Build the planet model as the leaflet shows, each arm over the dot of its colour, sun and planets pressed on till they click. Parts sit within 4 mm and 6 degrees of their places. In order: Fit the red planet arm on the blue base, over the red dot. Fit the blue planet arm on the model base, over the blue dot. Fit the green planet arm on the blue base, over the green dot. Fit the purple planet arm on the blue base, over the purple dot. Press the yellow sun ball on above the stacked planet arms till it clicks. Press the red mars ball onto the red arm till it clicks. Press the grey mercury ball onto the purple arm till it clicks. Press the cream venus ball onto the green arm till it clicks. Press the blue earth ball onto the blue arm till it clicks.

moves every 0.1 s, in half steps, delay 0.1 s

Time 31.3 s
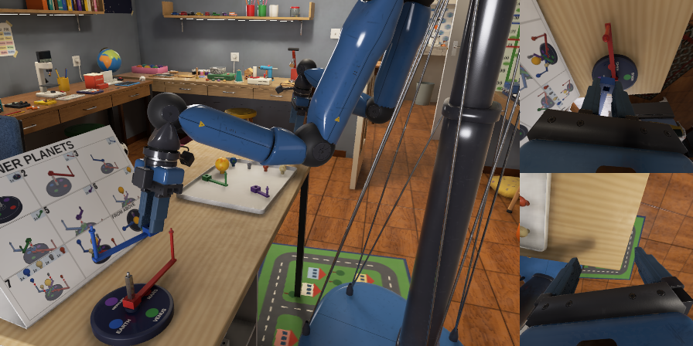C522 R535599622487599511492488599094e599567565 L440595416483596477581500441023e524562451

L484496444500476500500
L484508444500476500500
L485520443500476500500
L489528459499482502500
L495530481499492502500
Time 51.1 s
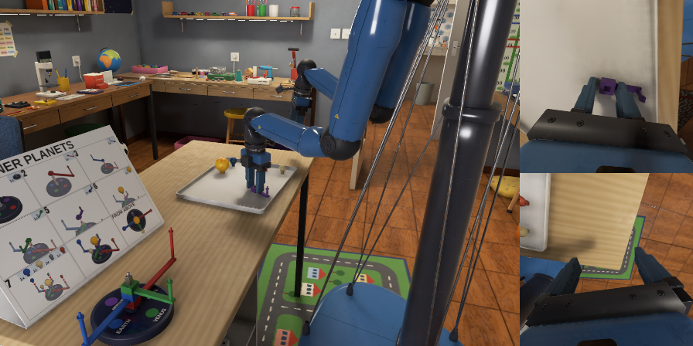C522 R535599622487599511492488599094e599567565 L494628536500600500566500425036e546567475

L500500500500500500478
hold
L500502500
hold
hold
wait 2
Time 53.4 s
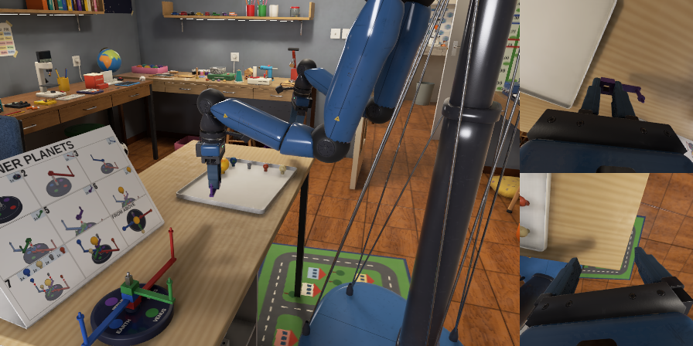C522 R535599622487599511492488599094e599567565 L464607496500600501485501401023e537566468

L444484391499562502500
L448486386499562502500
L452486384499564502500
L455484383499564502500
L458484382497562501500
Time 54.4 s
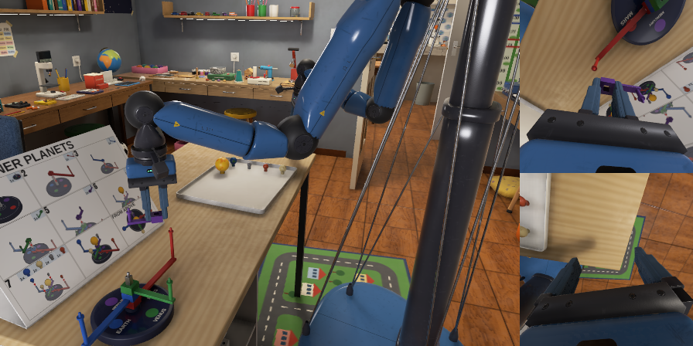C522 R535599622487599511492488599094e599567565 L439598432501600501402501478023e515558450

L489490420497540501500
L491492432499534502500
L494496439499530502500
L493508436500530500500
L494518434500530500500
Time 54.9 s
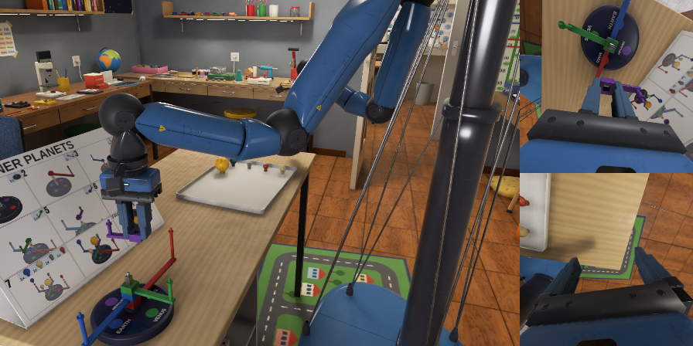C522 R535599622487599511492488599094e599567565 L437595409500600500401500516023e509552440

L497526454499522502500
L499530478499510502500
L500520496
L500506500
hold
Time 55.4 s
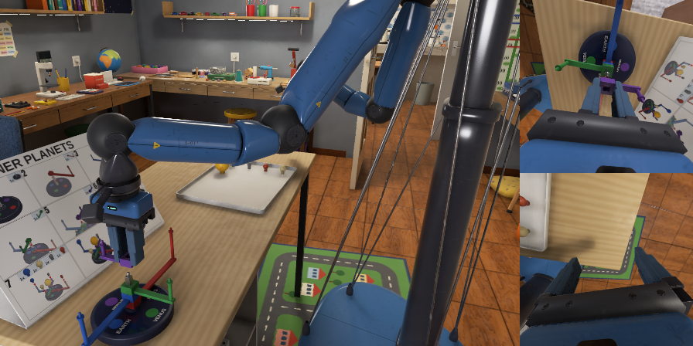C522 R535599622487599511492488599094e599567565 L436600399500600500405500532023e507549435

L500502500500502500500
hold
hold
L498514492
L496528486
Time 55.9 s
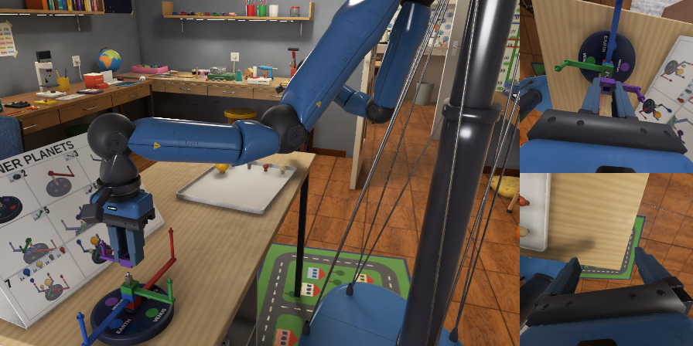C522 R535599622487599511492488599094e599567565 L436601399500600500406500533023e507549435

L497528489
L499520495
L500518500
L500520500
L500526500
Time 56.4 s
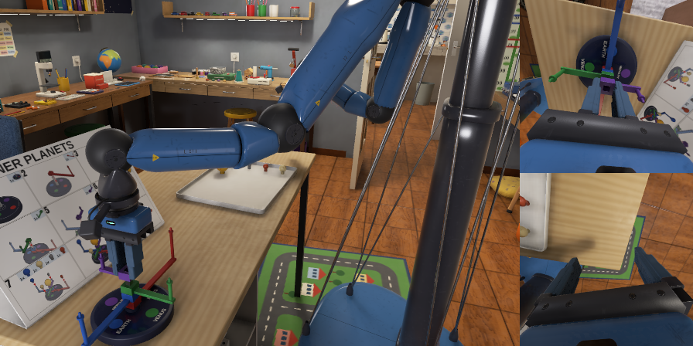C522 R535599622487599511492488599094e599567565 L435606397500600500406500533023e506548434

L500534500
L501522498
hold
hold
L501504498498500499513
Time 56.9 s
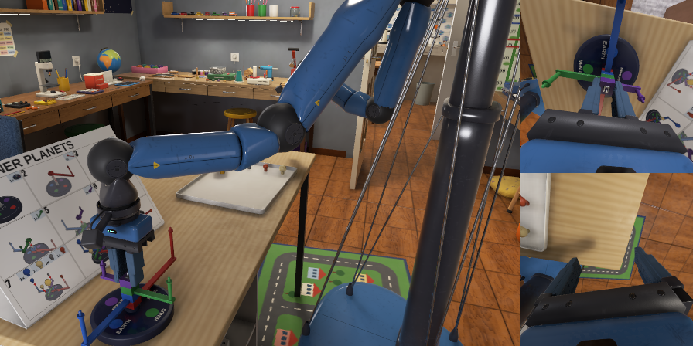C522 R535599622487599511492488599094e599567565 L435610397500600500406500533023e506548434

hold
hold
hold
hold
L500502500
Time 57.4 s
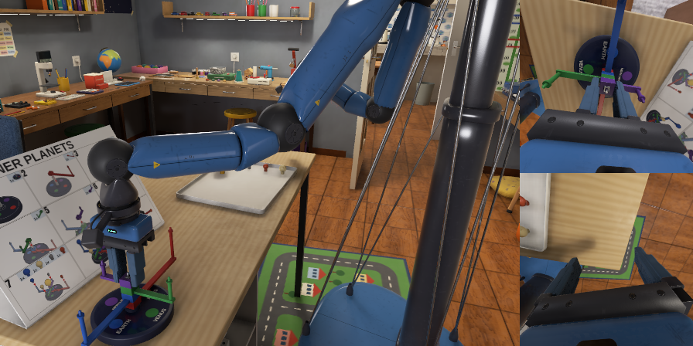C522 R535599622487599511492488599094e599567565 L435610397500600500406500533034e506548434

hold
hold
hold
L500482504
L499462509502498501500
L498466520502496501500
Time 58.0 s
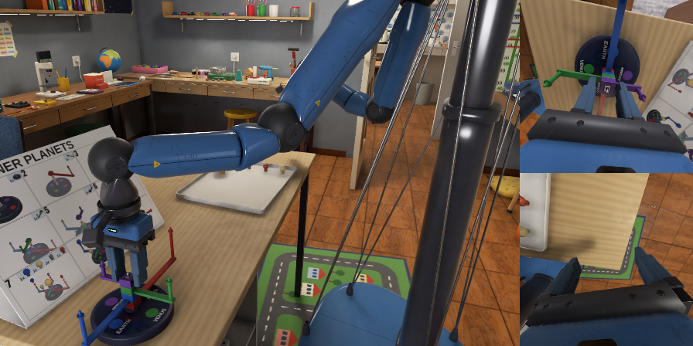C522 R535599622487599511492488599094e599567565 L435609397500600499406500533036e506548434

L497482533503494502503
L497498561505490503500
L494506589506484506504
L494508610508480507500
L496510623510478506507
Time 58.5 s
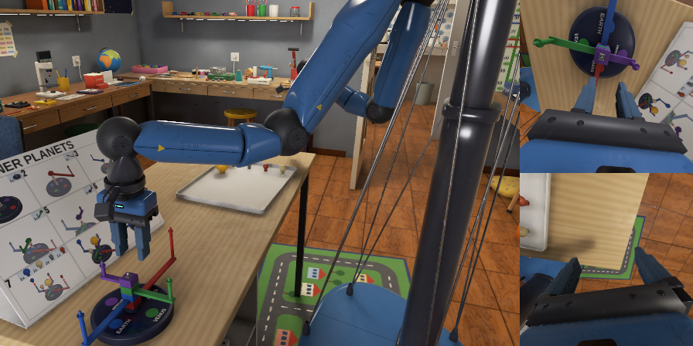C522 R535599622487599511492488599094e599567565 L434604411497600503403496525036e509553441

L498510626510478506500
L502510627510478506500
L505510626512478507500
L507510627512478507504
L510510626513478505500
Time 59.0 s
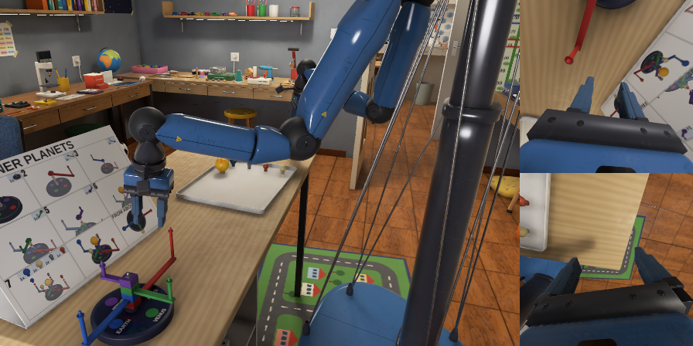C522 R535599622487599511492488599094e599567565 L434606446489599510401488503043e518560454

L514510626513478505500
L517510626513476505500
L520510625514478504504
L522510624514478504500
L523508623516478505503
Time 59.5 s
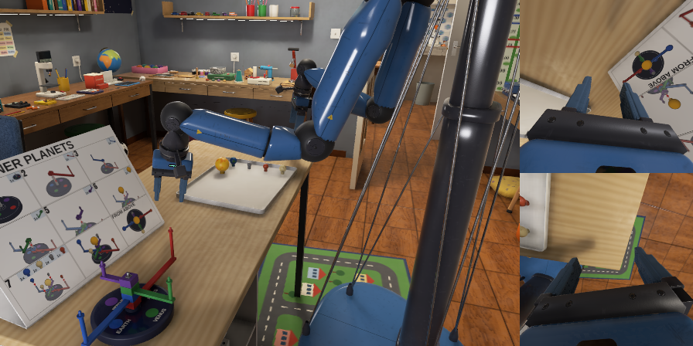C522 R535599622487599511492488599094e599567565 L438608482481596518403484479051e528564464

L528508623516478505500
L531510622515478502500
L533510621515480502500
L536508621517480503504
L537508619517480503500
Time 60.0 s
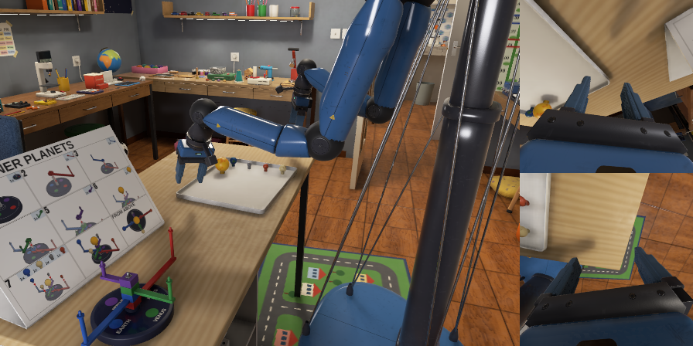C522 R535599622487599511492488599094e599567565 L446610516473593526411486457054e535566470

L541510619517480503500
L542510618516480500500
L545508617516480500504
L546508612518480501500
L545508605516482500500
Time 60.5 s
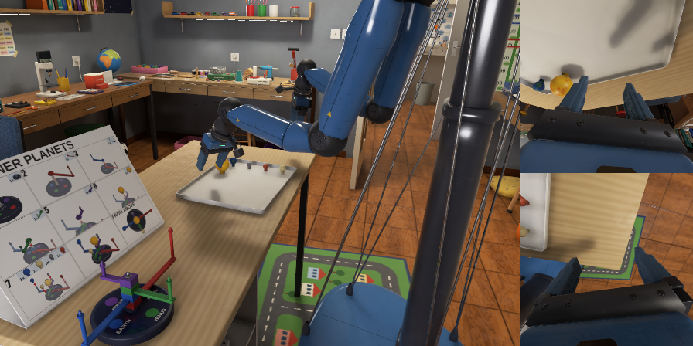C522 R535599622487599511492488599094e599567565 L457612549465587534422492438062e538565477

L540506590513486501500
L534504573512490500500
L520502542507494500500
hold
hold
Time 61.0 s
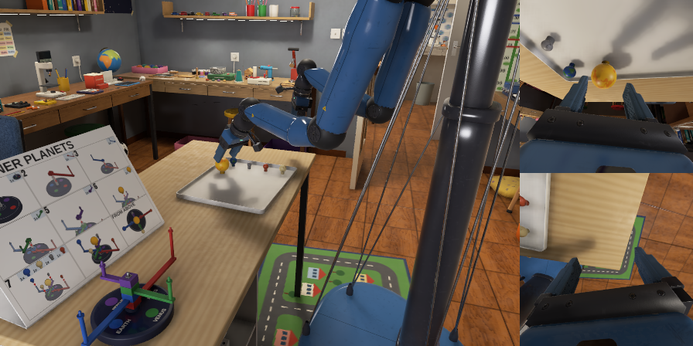C522 R535599622487599511492488599094e599567565 L467613571460583538430500428062e539564485

hold
hold
hold
L497518510
L493534517
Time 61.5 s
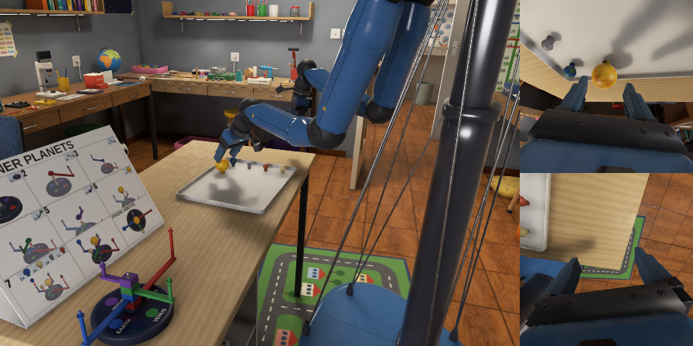C522 R535599622487599511492488599094e599567565 L467613571460583539430500429062e539564485

L487540518502502501500
L484540519
L485534517
L489526510
L495514504
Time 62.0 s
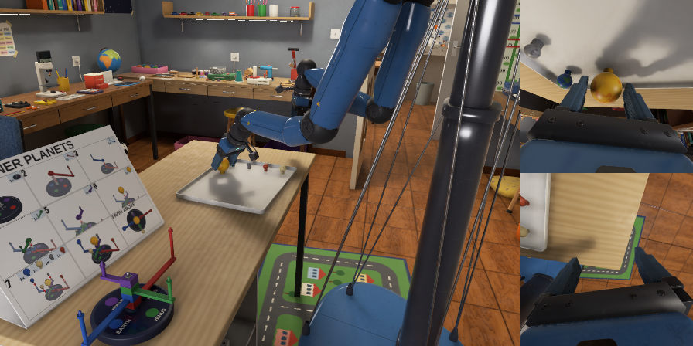C522 R535599622487599511492488599094e599567565 L464623576460583540429500429062e535561490

hold
hold
L500502500500500500480
L500502500
hold
hold
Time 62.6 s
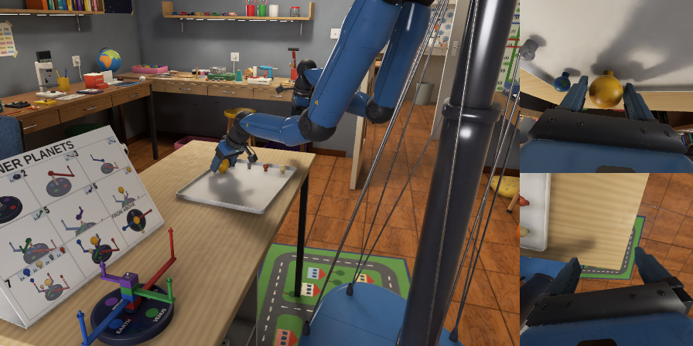C522 R535599622487599511492488599094e599567565 L463624577460583540429500429062e534561491

hold
hold
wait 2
L498478499
L499454495500498500500
L497450482500496500500
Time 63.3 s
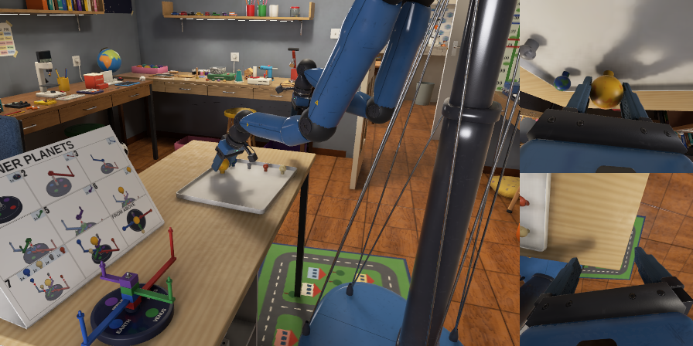C522 R535599622487599511492488599094e599567565 L463622577460583540429500429050e534561491

L494456466500492500500
L491472456500490500500
L489488443500488500500
L485492419500484500500
L479492393500478500500
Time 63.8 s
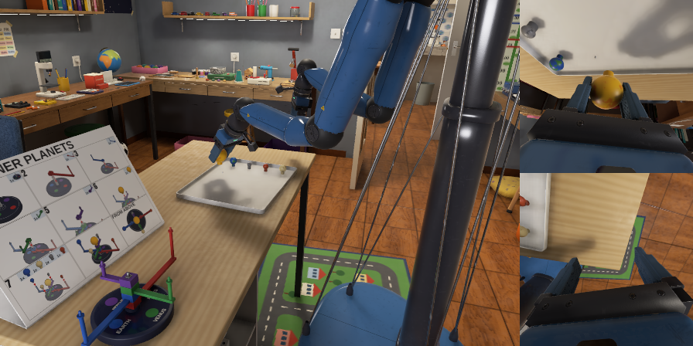C522 R535599622487599511492488599094e599567565 L461612567458583537435500424050e538564484

L477490377500474500500
L477490373499472502500
L478490371497472501500
L476490370497472501500
L475490372499472502500
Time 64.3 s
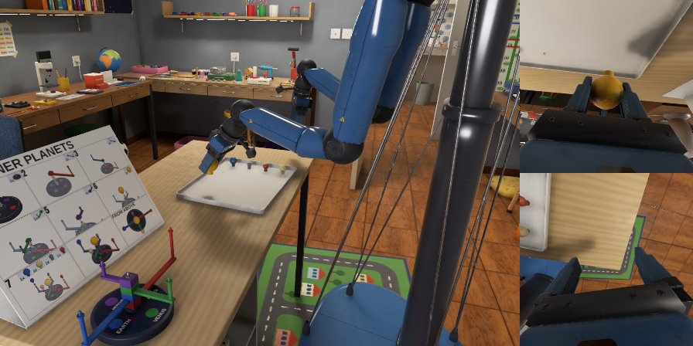C522 R535599622487599511492488599094e599567565 L456608533450583526455500411050e547568469

L475490372500474500500
L476490370500474500500
L476490370499472502500
L478490371497472501500
L478490371498472499500
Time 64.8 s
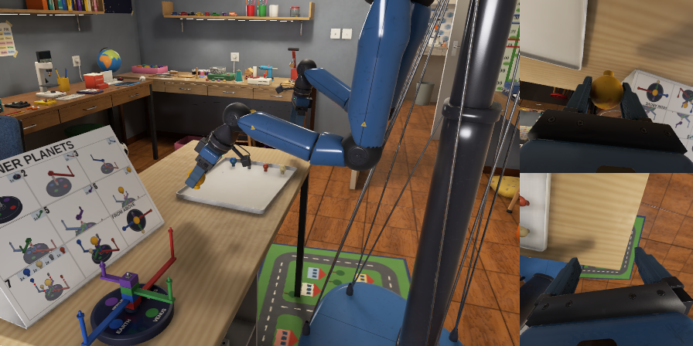C522 R535599622487599511492488599094e599567565 L449605497445583513479501402050e556569462

L479490370498472499500
L477490369497472501500
L476488370497472501500
L476488370500472500500
L477490369500472500500
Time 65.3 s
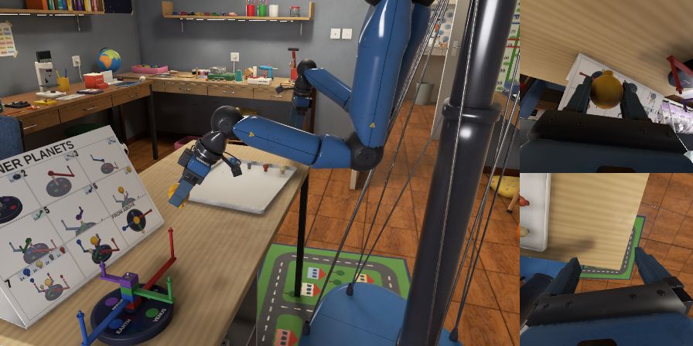C522 R535599622487599511492488599094e599567565 L444601461444583497505500400050e555569461

L479490370497472501500
L480490372497472501500
L479490377498474499500
L482490392498478499500
L484492409499480502500
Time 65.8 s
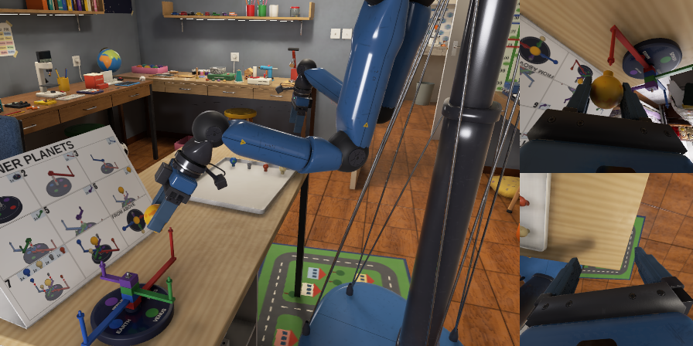C522 R535599622487599511492488599094e599567565 L438598426447583484530500405050e545568458

L487494423499484502500
L489494431498486499500
L489498431498486499500
L489502428500484500500
L491506444500488500500
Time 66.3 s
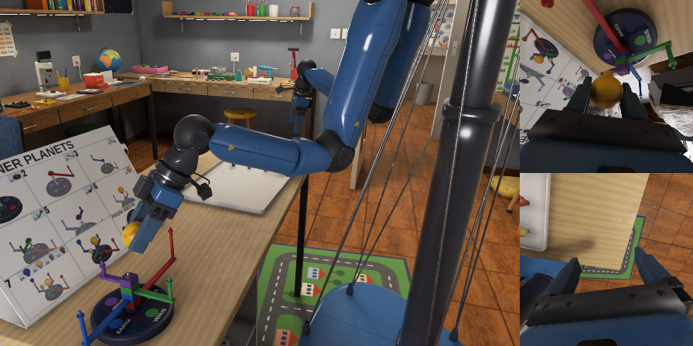C522 R535599622487599511492488599094e599567565 L435596404450583475545500410050e535566451

L495510465500492500500
L499508486
hold
hold
L500502500
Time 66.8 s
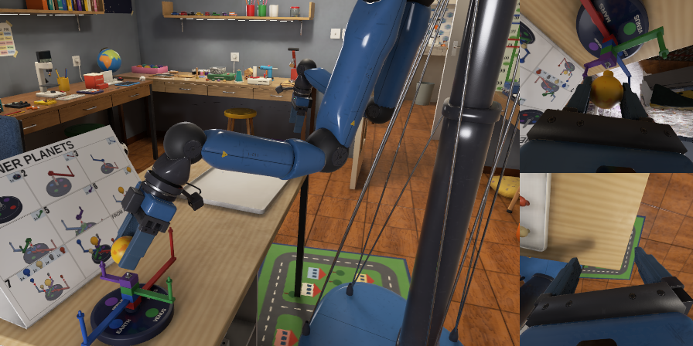C522 R535599622487599511492488599094e599567565 L434597395452583472551500414050e532564448

L498504499
L497512501
L495522504
L496522502
L497514501
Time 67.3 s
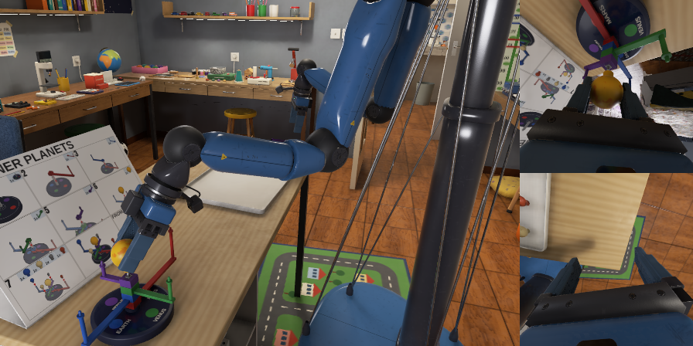C522 R535599622487599511492488599094e599567565 L433600396452583472550500414050e532564448

L500510500
L500512500
L502514501
L502514501501502498500
L502518501
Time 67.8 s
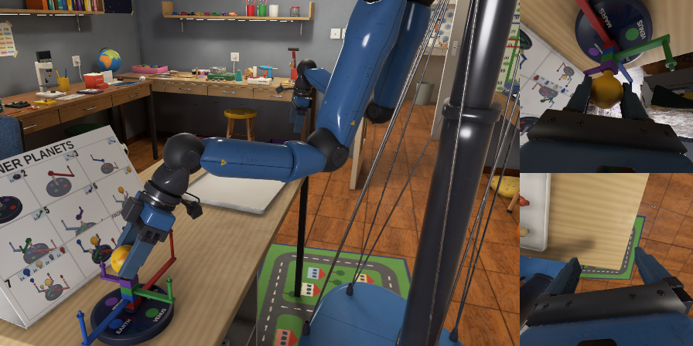C522 R535599622487599511492488599094e599567565 L433602396451583472550500414050e532564448

L502524501502500497500
L502528501
L502532501503500495500
L503536502
L503536502
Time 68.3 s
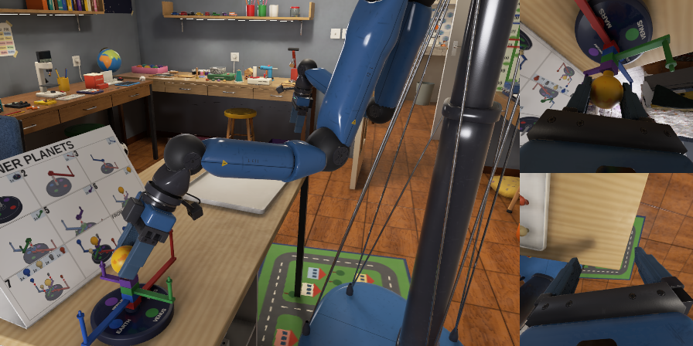C522 R535599622487599511492488599094e599567565 L433602396451583472550500413050e532564448

hold
L503534502
L502526501
L502518501502500497500
L502510501
L500504500501500498500
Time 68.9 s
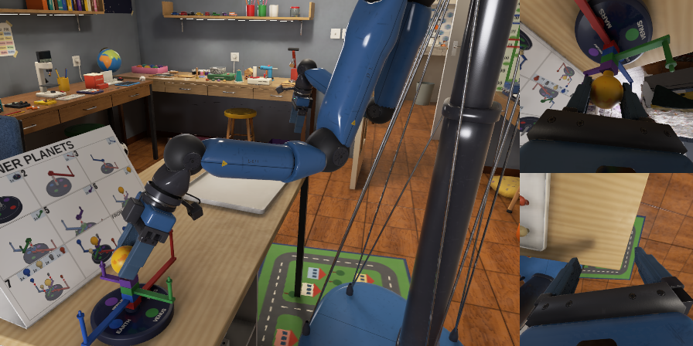C522 R535599622487599511492488599094e599568565 L433602396451583472550500413050e532564448

L500500500
L500496500
hold
hold
L500498500
L500502500500500500514
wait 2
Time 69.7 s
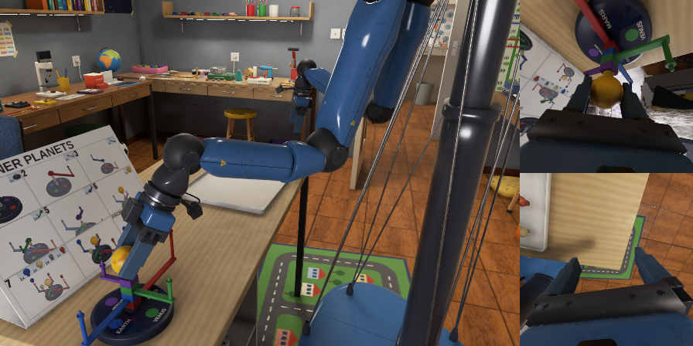C522 R535599622487599511492488599094e599567566 L433602396452583473550501413050e532564448

hold
hold
hold
L502504501
hold
hold
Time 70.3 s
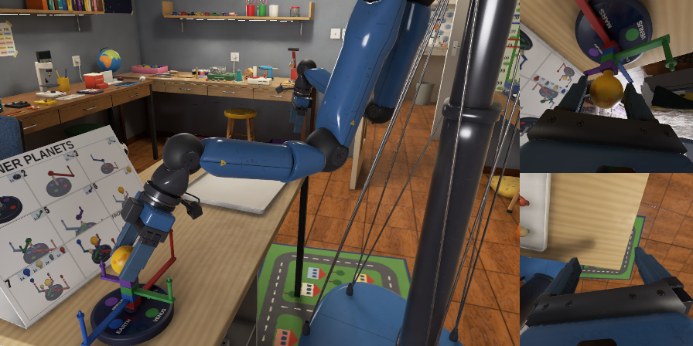C522 R535599622487599511492488599094e599567565 L433602396452583473550500413064e532564448

hold
L512482507
L525464517
L534460534
L537466545501500498500
L529480545504500498500
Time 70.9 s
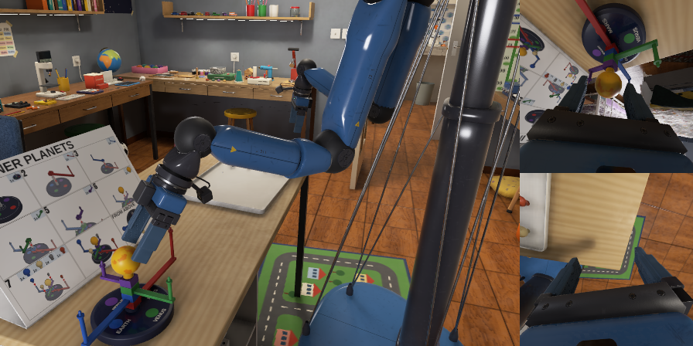C522 R535599622487599511492488599094e599567565 L439595401452583473550500413064e536566451

L520498544505502496496
L525512568507502495500
L534516596507500495494
L543518613509502493500
L545520621511502493500
